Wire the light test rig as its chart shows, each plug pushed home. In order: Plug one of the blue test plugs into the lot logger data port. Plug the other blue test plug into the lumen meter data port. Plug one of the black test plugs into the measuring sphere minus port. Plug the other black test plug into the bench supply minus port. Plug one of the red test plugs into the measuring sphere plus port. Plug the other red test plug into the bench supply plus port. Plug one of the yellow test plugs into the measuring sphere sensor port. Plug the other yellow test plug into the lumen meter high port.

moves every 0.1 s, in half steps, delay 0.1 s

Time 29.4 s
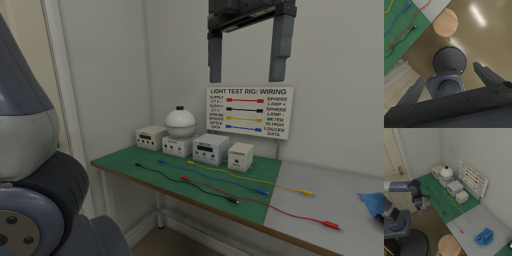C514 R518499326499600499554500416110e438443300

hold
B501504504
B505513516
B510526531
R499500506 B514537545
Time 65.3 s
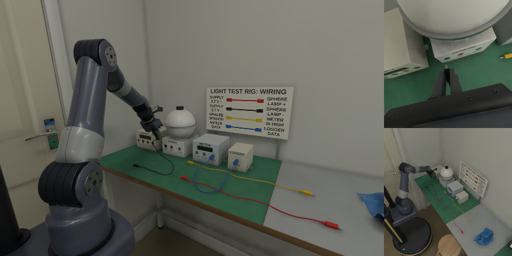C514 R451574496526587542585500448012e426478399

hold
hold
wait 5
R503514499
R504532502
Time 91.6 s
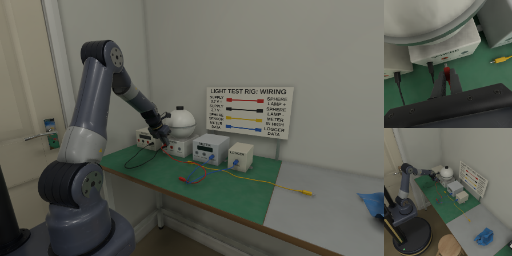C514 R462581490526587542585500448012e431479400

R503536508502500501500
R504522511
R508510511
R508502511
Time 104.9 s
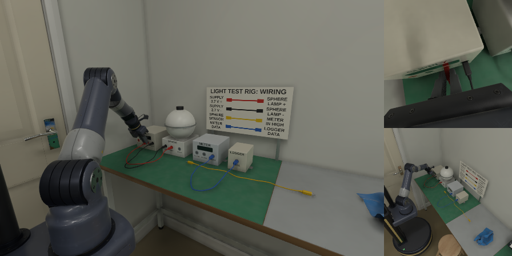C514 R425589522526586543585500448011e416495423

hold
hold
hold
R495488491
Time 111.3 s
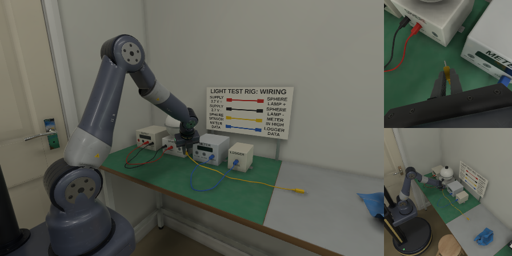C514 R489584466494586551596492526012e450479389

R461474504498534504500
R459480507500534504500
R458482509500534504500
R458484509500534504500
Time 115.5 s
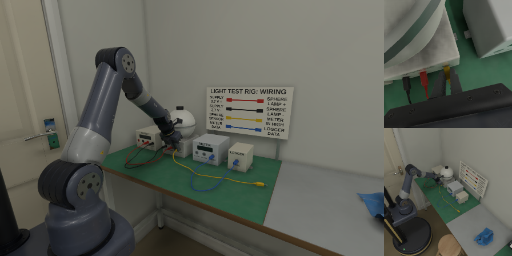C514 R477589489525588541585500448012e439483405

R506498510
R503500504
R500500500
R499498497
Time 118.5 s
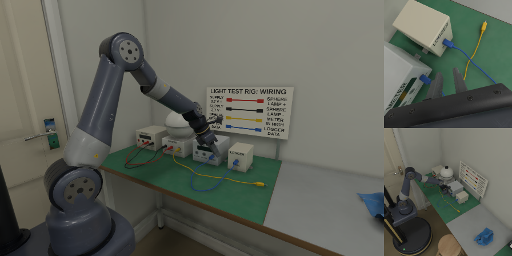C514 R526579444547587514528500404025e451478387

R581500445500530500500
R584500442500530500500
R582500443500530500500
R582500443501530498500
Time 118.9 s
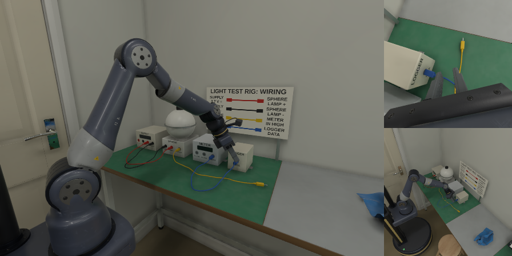C514 R544579432549587502504500400025e461482387

R577512445499530497500
R572528450498530499500
R552542465500526500500
R526548481501518498500
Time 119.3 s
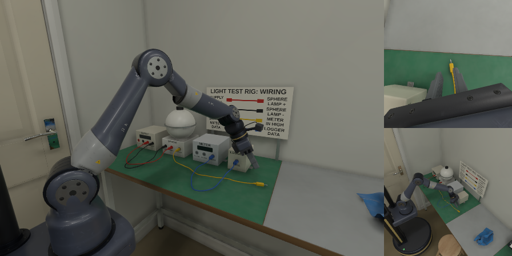C514 R564583419548587489479500402025e472489388

R505536494499510497500
R499518497
hold
hold
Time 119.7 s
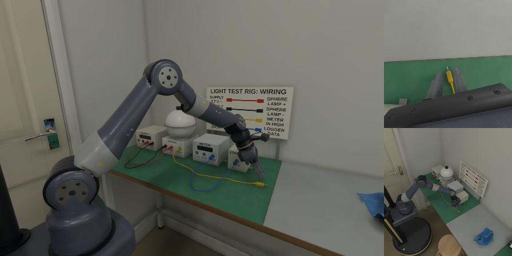C514 R568590416548586484469500405025e477494390

hold
hold
R497498501
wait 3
R495514502
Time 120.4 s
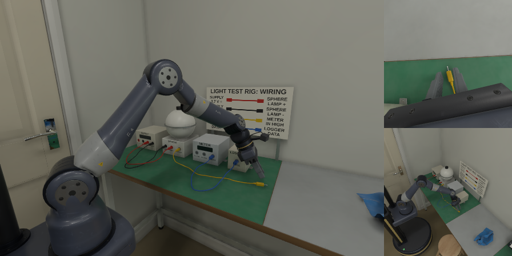C514 R567590416548586484470500405025e477494390

R491530505
R493538506502500501500
R496534503
R498528499
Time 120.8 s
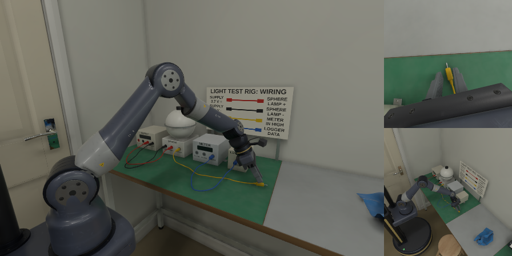C514 R566597418547587485470500405025e478496391

R498518499
R498508499
hold
hold
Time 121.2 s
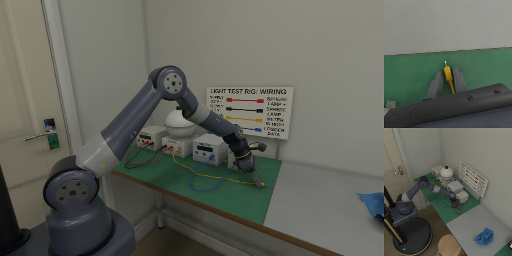C514 R566601418547587485470500405025e480498392

R499498497500500500475
hold
hold
hold
hold
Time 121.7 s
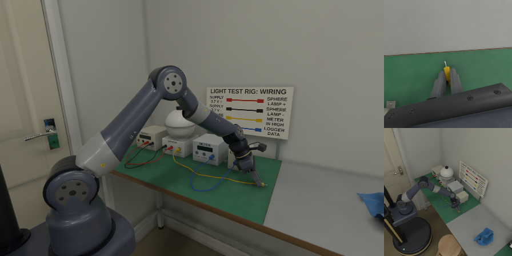C514 R566600417547587485470500405012e480498392

hold
R498486499500498500500
R498462499500494500500
R498436499500486500500
R494418499500474500500
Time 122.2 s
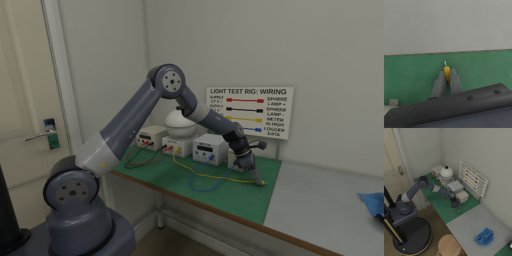C514 R566597418548587486472500404012e478496391

R479416503500466500500
R457422511500464500500
R441436517500466500500
R431446520500466500500
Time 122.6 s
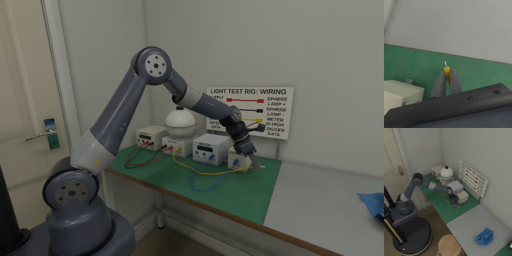C514 R561580419550587497495500400012e468486384

R425454524500464500500
R424462526500464500500
R420466533500462500500
R420472538502464501500
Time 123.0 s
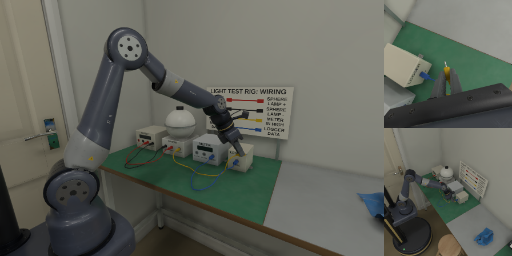C514 R545569424549586511522500402012e454477379

R423482541501464503500
R424490548499464502500
R427498552500464500500
R430506555502464501500
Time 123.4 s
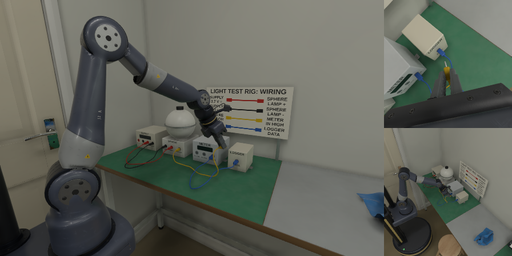C514 R528565434544587524548500412012e444472375

R433516557501464503500
R439524560500464500500
R442530561500464500500
R451532563500466500500
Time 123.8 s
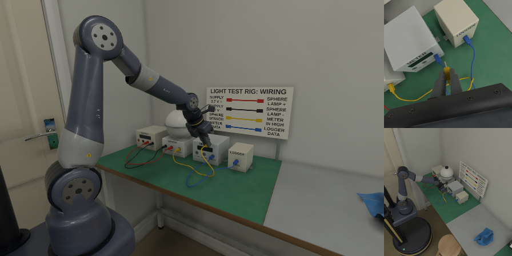C514 R513568446536587535570500429012e441472377

R467530560502470501500
R490520549502478501500
R503510532500488500500
hold
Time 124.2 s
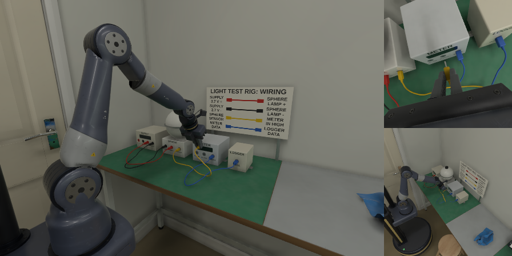C514 R506574458528587541583500444012e444474383

hold
R501498498502500501500
hold
R501500498
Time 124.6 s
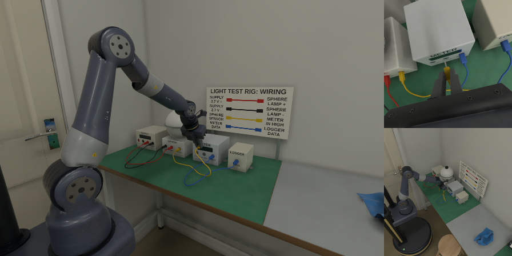C514 R507575461526587543585500448012e445475385

hold
R501508498
R500524500
R497538501
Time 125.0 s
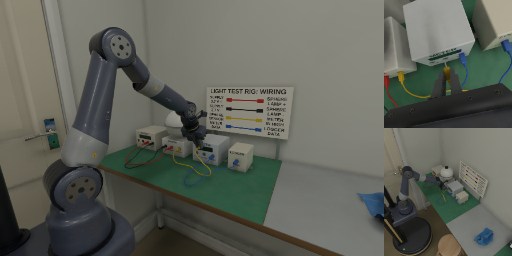C514 R507576461526587543585500447012e445475385

R497544501
R499546502
R502540505501500498500
R503530508
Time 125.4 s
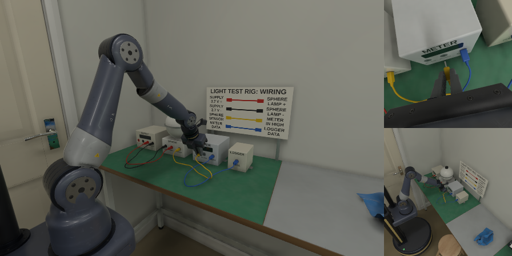C514 R507586462526587543585500448012e449478389

R506514511
R509504513
R508500511
R506500510
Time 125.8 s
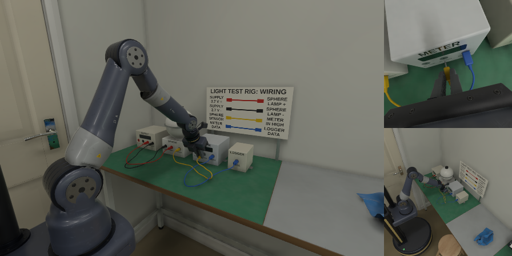C514 R508590465526586543585500448012e452480393

R507498512
R509498513
R509498513
R510500516
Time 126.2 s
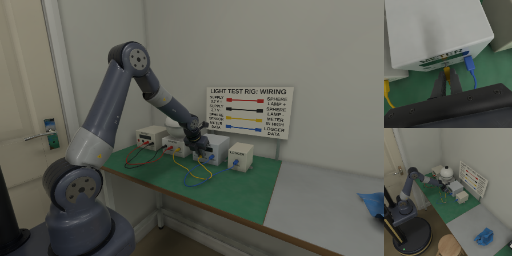C514 R509590467526587543585500448012e453482394

R512500517
R512500517
R511500514
R507500508
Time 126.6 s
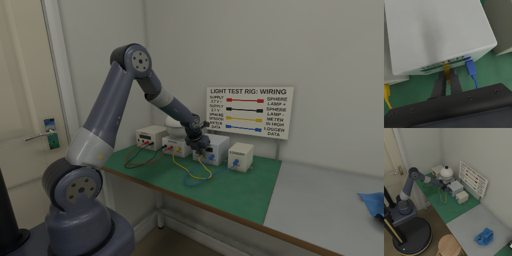C514 R511590469526587542585500448012e454483396

R503500504
R501500498
R500500496
R498500495
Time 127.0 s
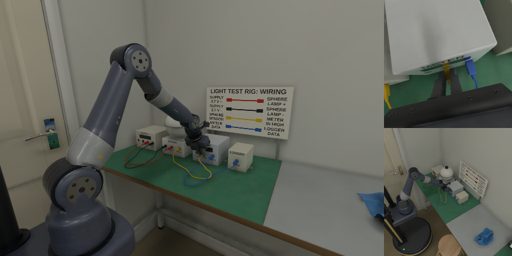C514 R510590469526587543585500448012e454483396

hold
hold
R498498495499500502513
hold
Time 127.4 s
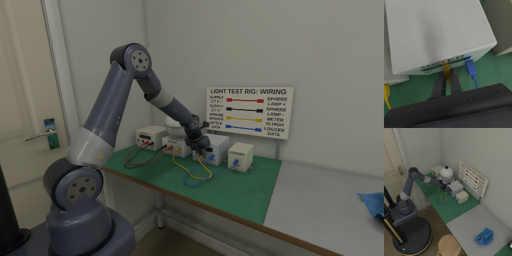C514 R510590469526586543585500448013e454482396

hold
hold
R497488492
R489468481
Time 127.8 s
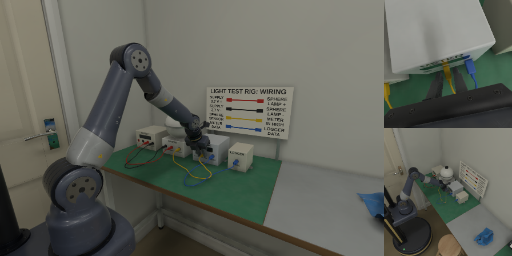C514 R510589468526587543585500448025e454482395

R481448469497500501500
R475434459494500504500
R470432451490500506500
R466432444488500507500
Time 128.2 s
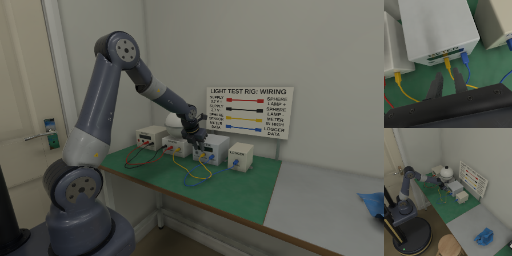C514 R506578461524588540585500448025e447477388

R463434438485500508540
R462436436482500509540
R463440438484500510540
R464446441484500510540
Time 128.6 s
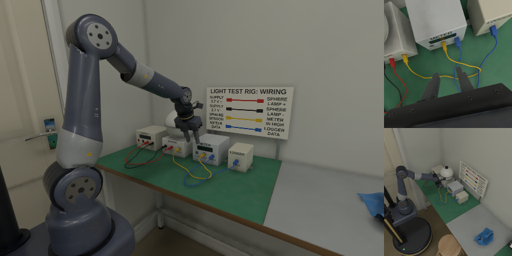C514 R499565450520593532585500448039e437471376

R468454450487500509540
R479466464490500506540
R490482480494500504540
R495492491496500503540
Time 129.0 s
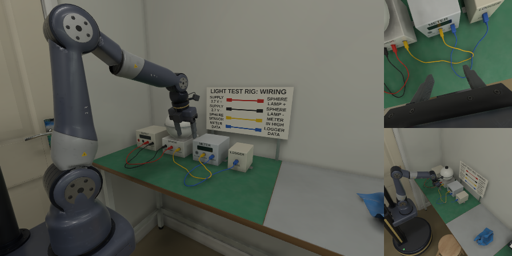C514 R492555439514596523585500448072e430469368

R499498497499500502534
hold
hold
hold
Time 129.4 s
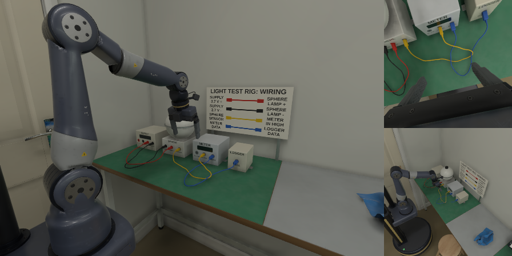C514 R492554438513597522585500448103e430469367

hold
hold
hold
hold
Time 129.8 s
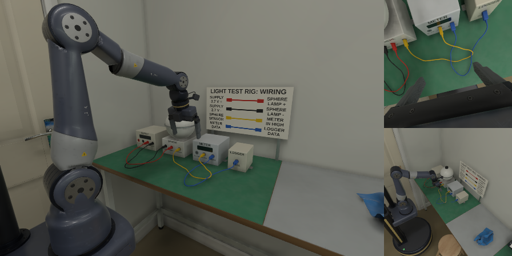C514 R492554438513597522585500448110e430469367

hold
hold
hold
hold
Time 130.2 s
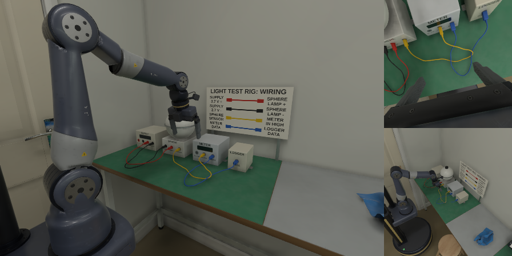C514 R492554438513597522585500448110e430469367

done
